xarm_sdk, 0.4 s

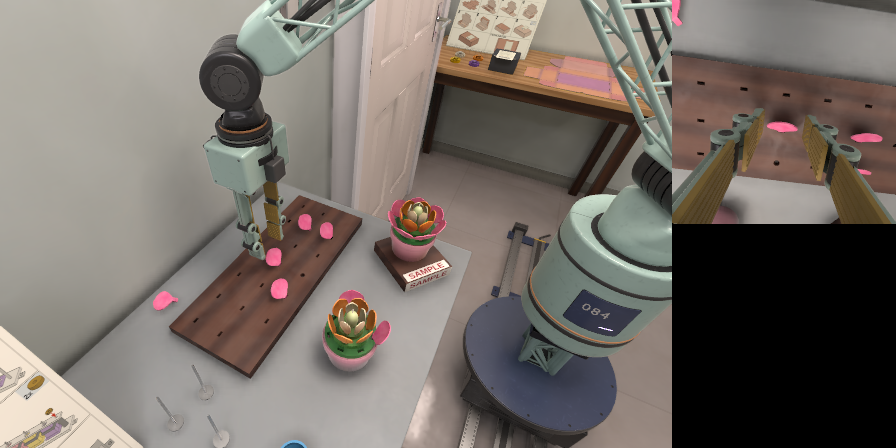R 496 -716 87, -1 3 -100, -100 -1 1, 52. Camera 907 -343 636, -65 -33 -68, -48 88 3
arm.set_servo_cartesian([495.9, -715.8, 87.2, 179.7, 2.0, -89.7])
arm.set_gripper_position(251)

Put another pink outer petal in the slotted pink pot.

arm.set_servo_cartesian([496.2, -715.9, 67.4, 179.7, 2.0, -89.8])
